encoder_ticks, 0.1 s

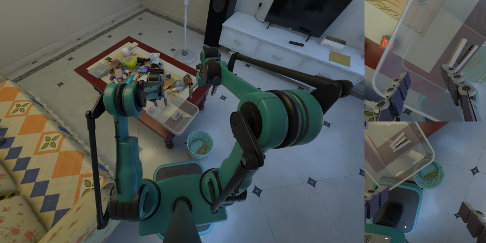R joints 2 15 118 0 90 -2, 515 -193 378, 0 0 -100, 0 -100 0, 116. L joints -10 52 135 0 89 9, 633 69 177, 1 0 -100, -1 -100 0, 57. Torso joints 10. Camera 39 -10 988, 46 -7 -88, -14 -99 0
2067,2221,3387,2048,3071,2029,116,1930,2635,3584,2045,3066,2156,57,10

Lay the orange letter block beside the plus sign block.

2067,2221,3387,2047,3071,2029,116,1979,2666,3550,2056,3075,2329,57,10
